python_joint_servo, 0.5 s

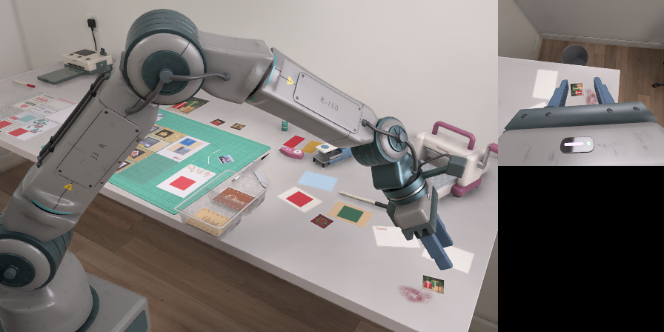R joints 62 34 10 89 -46 32 -116, 384 -593 94, 5 -60 -80, -100 -8 0, 48. Torso joints 229. Camera -273 -547 602, 77 37 -52, 44 -90 1
arm.servo_j([1.087, 0.585, 0.166, 1.555, -0.798, 0.567, -2.028])
arm.gripper.move(0.048)
torso.move(0.229)

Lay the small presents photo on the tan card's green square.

arm.servo_j([1.094, 0.579, 0.177, 1.548, -0.792, 0.579, -2.039])
torso.move(0.176)
